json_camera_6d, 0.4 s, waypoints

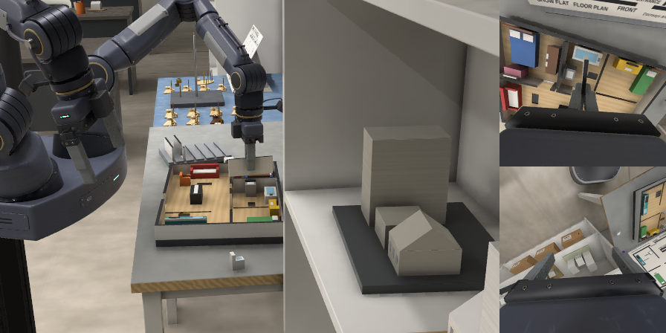R -245 -15 1179, 25 85 46, 23 -51 83, 110. L 2 -4 1789, 2 94 33, 20 32 -93, 5. Base. Camera 709, -2 -94 -33
{"right": {"position": [-0.245, -0.015, 1.179], "rotation": [-0.939, 0.101, 0.329, 0.234, -0.513, 0.826], "gripper": 0.110}, "left": {"position": [0.002, -0.004, 1.789], "rotation": [0.979, -0.084, 0.185, 0.202, 0.321, -0.925], "gripper": 0.005}, "base": [0.000, 0.000, 0.000]}

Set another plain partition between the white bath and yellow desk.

{"right": {"position": [-0.245, -0.015, 1.179], "rotation": [-0.939, 0.100, 0.329, 0.234, -0.514, 0.825], "gripper": 0.110}, "left": {"position": [0.012, 0.026, 1.746], "rotation": [1.000, -0.025, 0.010, 0.017, 0.335, -0.942], "gripper": 0.000}, "base": [0.000, 0.000, 0.000]}
